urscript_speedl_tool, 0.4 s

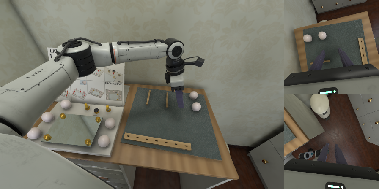R 470 420 8, 0 100 0, 69 0 -72, 27. L 185 414 388, 31 95 -5, -19 1 -98, 58. Base. Head 26 44. Camera 1343, 0 70 72, 100 0 0

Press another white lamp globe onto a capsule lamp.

speedl(in_tool([0.000, 0.000, 0.000, 0.00, 0.00, 0.00]), a=5) # right
rq_move(201) # right
speedl(in_tool([0.169, -0.084, 0.078, 0.13, 0.10, -0.47]), a=5) # left
rq_move(140) # left
set_base([0.000, 0.000, 0.000])
set_head([0.00, 0.00])
